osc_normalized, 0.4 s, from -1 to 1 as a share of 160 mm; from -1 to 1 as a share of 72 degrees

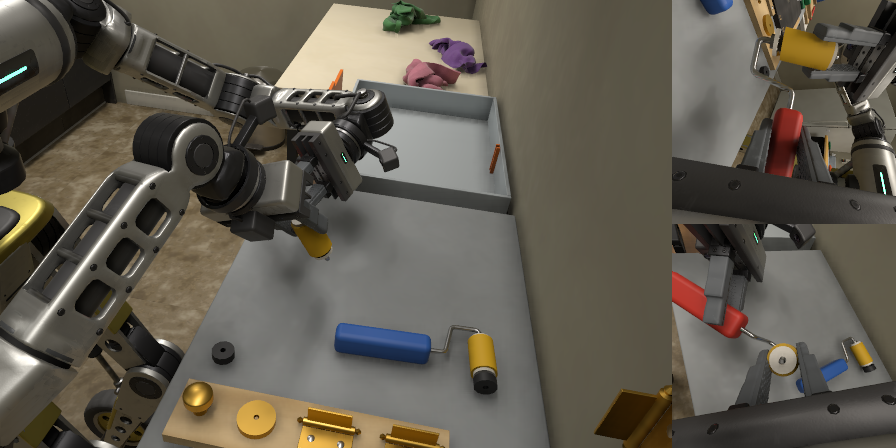R 479 -13 1007, 44 55 -71, 89 -17 43, 29. L 435 64 972, -40 -86 -33, -46 -13 88, 28. Base. Camera 587 -510 1395, -11 79 -60, 98 19 7

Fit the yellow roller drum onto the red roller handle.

[0.007, -0.019, -0.015, 0.052, 0.006, 0.030, 0.98, 0.000, 0.000, 0.000, 0.000, 0.000, 0.000, 0.99, 0.000, 0.000, 0.000]
